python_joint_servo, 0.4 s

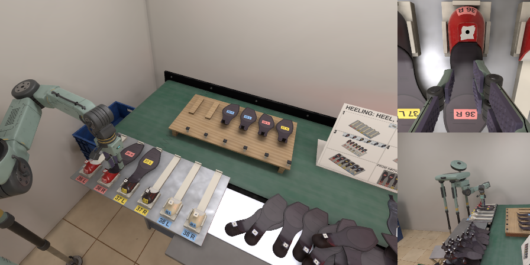R joints -62 96 76 140 -104 -94 -97, 525 -49 80, 0 0 -100, -30 95 0, 25. Torso joints 598. Base. Camera 353 -629 783, 54 46 -70, 68 -74 3
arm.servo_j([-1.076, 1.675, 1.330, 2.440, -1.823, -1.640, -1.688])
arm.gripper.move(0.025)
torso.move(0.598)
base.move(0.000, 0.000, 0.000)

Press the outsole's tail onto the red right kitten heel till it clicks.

arm.servo_j([-1.076, 1.664, 1.354, 2.446, -1.798, -1.632, -1.690])
arm.gripper.move(0.012)
